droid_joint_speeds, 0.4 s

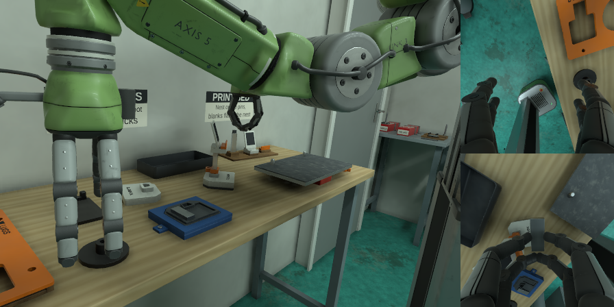R joints -9 -30 84 61 116 152 -73, 443 -141 178, 1 -1 -100, -95 -31 0, 15, tips 18 -15 146, 18 17 146, -18 4 141, -18 -6 142. L joints 50 -26 81 57 122 146 -144, 327 492 164, 0 1 -100, 82 -58 0, 126, tips 18 74 147, 18 -74 147, -18 -74 147, -18 74 147. Torso joints 826. Base. Camera 53 697 318, 44 -86 -24, -88 -47 7

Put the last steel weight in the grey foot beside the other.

[-0.63, 0.08, 0.29, -0.31, -0.11, 0.13, -0.30, 0.99, 0.000, 0.000, 0.000, 0.000, 0.000, 0.000, 0.000, 0.000, 0.000, 0.000, 0.000, 0.000, 0.00, 0.00, 0.00, 0.00, 0.00, 0.00, 0.00, 0.00, 0.000, 0.000, 0.000, 0.000, 0.000, 0.000, 0.000, 0.000, 0.000, 0.000, 0.000, 0.000, 0.000, 0.000, 0.000, 0.000]
